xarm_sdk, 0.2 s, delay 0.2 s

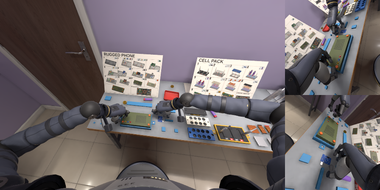R 450 -117 790, 2 1 -100, 28 96 1, 21, tips 17 22 106, 17 72 108, 7 44 74, -10 40 66, -22 39 60. L 399 121 837, 0 0 -100, -65 76 0, 6, tips 18 -31 106, 18 -62 107, 6 -43 74, -10 -40 66, -21 -39 60. Base. Head 0 50. Camera 127 0 1381, 65 0 -76, 0 -100 0
right.set_servo_cartesian([450.0, -116.9, 790.3, 179.3, 0.7, 163.5])
right.set_gripper_position(186)
right.move_thumb(16.8, 21.9, 106.1)
right.move_index(16.6, 72.1, 107.6)
right.move_middle(6.5, 43.7, 73.9)
right.move_ring(-9.8, 40.1, 65.9)
right.move_little(-21.7, 39.3, 59.6)
left.set_servo_cartesian([399.4, 120.5, 836.8, -180.0, -0.2, -139.8])
left.set_gripper_position(57)
left.move_thumb(17.8, -31.4, 106.1)
left.move_index(17.9, -62.3, 107.4)
left.move_middle(6.3, -43.4, 74.5)
left.move_ring(-9.9, -40.0, 65.8)
left.move_little(-21.5, -39.0, 59.5)
base.move(0.0, 0.0, 0.0)
head.move(0.1, 49.7)

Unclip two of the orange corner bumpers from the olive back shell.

right.set_servo_cartesian([447.1, -114.0, 804.9, 179.3, 0.7, 161.5])
right.set_gripper_position(145)
right.move_thumb(16.8, 25.9, 106.1)
right.move_index(16.6, 67.1, 107.6)
right.move_middle(6.5, 43.7, 74.0)
right.move_ring(-9.9, 40.1, 66.0)
right.move_little(-21.5, 39.4, 59.7)
left.set_servo_cartesian([399.4, 120.5, 836.7, -180.0, -0.3, -139.7])
left.set_gripper_position(58)
left.move_thumb(17.8, -31.2, 106.2)
left.move_index(18.3, -62.7, 107.2)
left.move_middle(6.3, -43.5, 74.8)
left.move_ring(-10.0, -40.0, 65.6)
left.move_little(-21.3, -39.0, 59.6)
head.move(0.1, 49.6)
